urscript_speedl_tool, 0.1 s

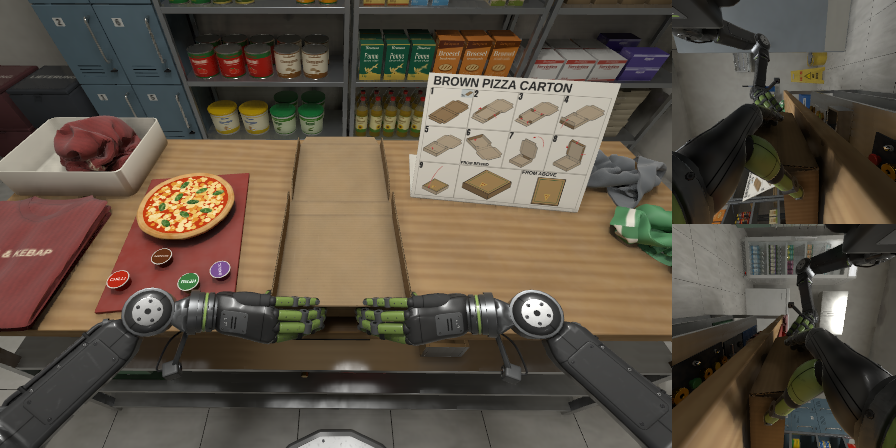R 95 526 251, -55 58 60, -82 -24 -52, 96, tips 10 -18 120, 21 105 124, 4 106 125, -10 109 121, -31 103 103. L -78 525 253, 56 58 59, -81 24 53, 96, tips 9 16 121, 21 -106 124, 4 -107 125, -10 -108 121, -30 -104 103. Base. Head 0 49. Camera 578, 0 75 66, 100 0 0

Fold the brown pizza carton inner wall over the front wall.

speedl(in_tool([-0.013, 0.003, -0.003, 0.14, 0.05, 0.13]), a=5) # right
rq_move(7) # right
set_thumb([0.016, 0.010, -0.001]) # right
set_index([0.000, 0.000, 0.000]) # right
set_middle([0.000, 0.000, 0.000]) # right
set_ring([0.000, 0.000, 0.000]) # right
set_little([0.000, 0.000, 0.000]) # right
speedl(in_tool([-0.008, -0.001, 0.001, -0.09, 0.05, -0.07]), a=5) # left
rq_move(10) # left
set_thumb([0.018, 0.000, 0.004]) # left
set_index([0.000, 0.000, 0.000]) # left
set_middle([0.000, 0.000, 0.000]) # left
set_ring([-0.003, 0.010, -0.003]) # left
set_little([0.000, 0.000, 0.000]) # left
set_base([0.000, 0.000, 0.00])
set_head([0.00, 0.00])
